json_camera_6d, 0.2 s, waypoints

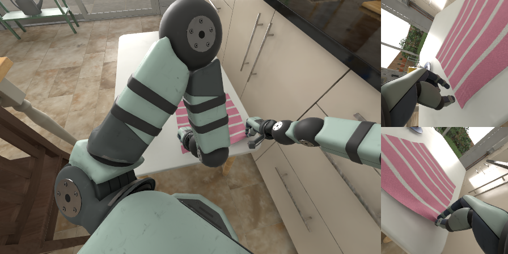R 236 26 620, 0 51 86, -20 -84 50, 0, tips 12 31 105, 14 42 105, 5 38 53, -8 36 47. L -20 63 597, -21 55 81, 26 83 -49, 9, tips 10 -24 105, 15 -54 106, 5 -37 61, -8 -34 55. Camera 1127, 0 -54 -84
{"right": {"position": [0.236, 0.026, 0.620], "rotation": [-0.979, 0.172, -0.106, -0.202, -0.841, 0.502], "gripper": 0.000, "thumb": [0.012, 0.031, 0.105], "index": [0.014, 0.042, 0.105], "middle": [0.005, 0.038, 0.053], "ring": [-0.008, 0.036, 0.047]}, "left": {"position": [-0.020, 0.063, 0.597], "rotation": [0.941, -0.109, 0.319, 0.263, 0.831, -0.490], "gripper": 0.009, "thumb": [0.010, -0.024, 0.105], "index": [0.015, -0.054, 0.106], "middle": [0.005, -0.037, 0.061], "ring": [-0.008, -0.034, 0.055]}}

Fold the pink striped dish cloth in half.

{"right": {"position": [0.236, 0.026, 0.620], "rotation": [-0.979, 0.172, -0.107, -0.202, -0.842, 0.501], "gripper": 0.001, "thumb": [0.015, 0.057, 0.093], "index": [0.019, 0.018, 0.092], "middle": [0.005, 0.038, 0.053], "ring": [-0.008, 0.036, 0.047]}, "left": {"position": [-0.020, 0.063, 0.597], "rotation": [0.941, -0.109, 0.319, 0.263, 0.831, -0.490], "gripper": 0.022, "thumb": [0.011, -0.015, 0.104], "index": [0.014, -0.064, 0.106], "middle": [0.005, -0.037, 0.062], "ring": [-0.008, -0.034, 0.055]}}
